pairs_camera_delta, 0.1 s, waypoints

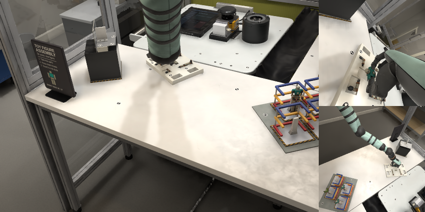R 44 -196 1625, 37 63 68, -31 -61 73, 8, tips 15 30 108, 22 60 109, 5 45 63, -12 43 55, -28 40 51. Base. Camera 847, -8 -80 -59

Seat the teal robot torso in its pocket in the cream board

position x=+2 y=+8 z=+10 rotation rx=+0.1 ry=+0.8 rz=+0.6 grip=-8 thumb thumb_x=+1 thumb_y=+6 thumb_z=-2 index index_x=+0 index_y=-6 index_z=-3 middle middle_x=+0 middle_y=+0 middle_z=+0 ring ring_x=+0 ring_y=+0 ring_z=+0 little little_x=+0 little_y=+0 little_z=+0 | base forward=+0 left=+0 turn_left=+0.0
